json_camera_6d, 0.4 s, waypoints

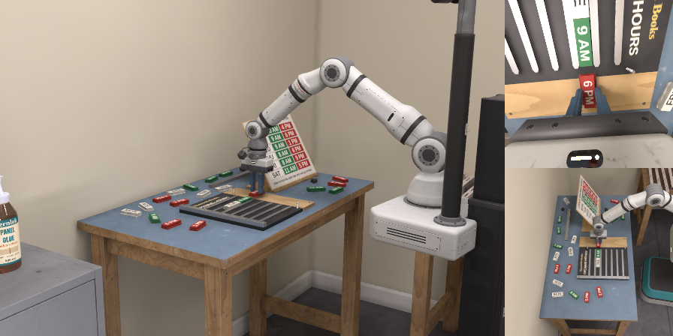R 17 79 2335, -1 97 24, -83 -14 54, 23. Base. Camera 669, 0 -97 -24
{"arm": {"position": [0.017, 0.079, 2.335], "rotation": [-0.559, 0.191, -0.807, -0.829, -0.139, 0.541], "gripper": 0.023}, "base": [0.000, 0.000, 0.000]}

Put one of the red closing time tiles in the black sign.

{"arm": {"position": [0.014, 0.090, 2.334], "rotation": [-0.558, 0.191, -0.808, -0.830, -0.139, 0.540], "gripper": 0.000}, "base": [0.000, 0.000, 0.000]}
